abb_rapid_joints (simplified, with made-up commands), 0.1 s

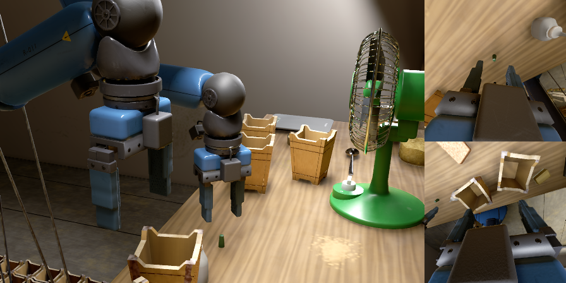R joints -3 32 83 0 -115 3, 609 -192 1100, 0 0 -100, 0 -100 0, 94. L joints -13 27 63 0 -91 -27, 584 97 948, 0 0 -100, -64 -77 0, 50. Torso joints 845. Camera 933 -610 1356, -44 84 -32, 88 47 1
T_ROB_R: MoveAbsJ [-2.6,32.5,82.5,0.0,-115.0,2.6], v10, fine, tool0;
T_ROB_R: g_MoveTo 94.0;
T_ROB_L: MoveAbsJ [-13.3,27.4,63.5,-0.1,-91.0,-26.6], v10, fine, tool0;
T_ROB_L: g_MoveTo 49.6;
Set_torso [845.0];

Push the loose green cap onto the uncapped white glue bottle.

T_ROB_R: MoveAbsJ [-2.6,32.5,82.4,0.0,-115.0,2.6], v10, fine, tool0;
T_ROB_L: MoveAbsJ [-13.2,27.6,61.3,-0.1,-89.0,-26.7], v100, fine, tool0;
T_ROB_L: g_MoveTo 42.6;
